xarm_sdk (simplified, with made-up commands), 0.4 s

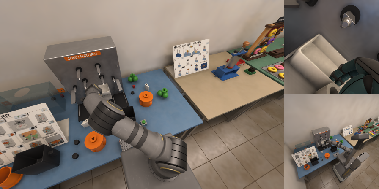R 597 244 152, 8 1 -100, 99 -8 8, 41, tips 12 11 104, 17 65 105, 3 66 105. Base. Camera 12 132 783, 60 -23 -77, -36 -93 0
arm.set_servo_cartesian([596.7, 243.8, 152.1, 175.7, -0.7, 85.7])
arm.set_gripper_position(435)
arm.move_thumb(12.3, 11.4, 104.5)
arm.move_index(17.3, 65.0, 105.3)
arm.move_middle(2.9, 65.6, 104.8)
base.move(0.0, 0.0, 0.0)

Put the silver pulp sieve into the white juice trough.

arm.set_servo_cartesian([596.6, 243.8, 172.5, 175.6, -0.7, 85.7])
arm.set_gripper_position(441)
arm.move_thumb(12.7, 12.1, 104.5)
arm.move_index(17.3, 65.8, 105.2)
arm.move_middle(3.0, 65.5, 104.7)
base.move(0.1, -0.2, 0.0)
